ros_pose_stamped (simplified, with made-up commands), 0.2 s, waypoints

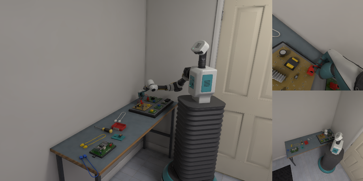R 419 -498 98, -2 -2 -100, 75 -67 0, 0, tips 16 43 122, 17 54 124, 6 44 72, -10 40 63, -21 39 57. Base. Camera 861 1559 888, -17 -93 -31, -98 18 1
pose: {position: {x: 0.4193, y: -0.4983, z: 0.0984}, orientation: {x: 0.913, y: 0.408, z: -0.011, w: 0.004}}
gripper: {position: 0.0000}
thumb: {thumb_x: 0.0160, thumb_y: 0.0431, thumb_z: 0.1220}
index: {index_x: 0.0169, index_y: 0.0536, index_z: 0.1239}
middle: {middle_x: 0.0063, middle_y: 0.0439, middle_z: 0.0717}
ring: {ring_x: -0.0097, ring_y: 0.0400, ring_z: 0.0633}
little: {little_x: -0.0210, little_y: 0.0391, little_z: 0.0571}
base: {forward: 0.0000, left: 0.0000, turn_left: 0.000}

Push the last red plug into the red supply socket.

pose: {position: {x: 0.4193, y: -0.4981, z: 0.0974}, orientation: {x: 0.913, y: 0.408, z: -0.010, w: 0.003}}
gripper: {position: 0.0003}
thumb: {thumb_x: 0.0180, thumb_y: 0.0621, thumb_z: 0.1130}
index: {index_x: 0.0209, index_y: 0.0326, index_z: 0.1129}
middle: {middle_x: 0.0063, middle_y: 0.0439, middle_z: 0.0687}
ring: {ring_x: -0.0097, ring_y: 0.0400, ring_z: 0.0603}
little: {little_x: -0.0200, little_y: 0.0391, little_z: 0.0551}
base: {forward: 0.0000, left: 0.0001, turn_left: 0.000}
